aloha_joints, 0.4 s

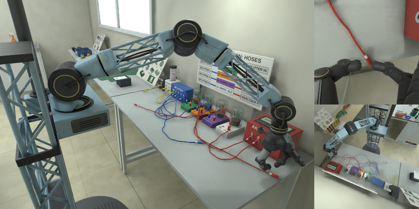R joints 18 68 -35 68 39 50 -41, 742 -526 43, 3 -10 -99, 96 -28 5, 22, tips 0 -24 158, 30 125 157, 0 22 160, -30 122 160. Torso joints 609. Base. Camera -23 -839 659, 46 78 -43, 86 -51 0
[0.315, 1.188, -0.619, 1.195, 0.676, 0.870, -0.722, 0.14, 0.000, -0.024, 0.158, 0.030, 0.125, 0.157, 0.000, 0.022, 0.160, -0.030, 0.122, 0.160, 0.609, 0.000, 0.000, 0.000]

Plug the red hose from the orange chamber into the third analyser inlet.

[0.326, 1.195, -0.596, 1.195, 0.668, 0.851, -0.781, 0.15, 0.000, -0.023, 0.158, 0.030, 0.125, 0.157, 0.000, 0.022, 0.160, -0.030, 0.126, 0.156, 0.609, 0.000, 0.000, 0.000]
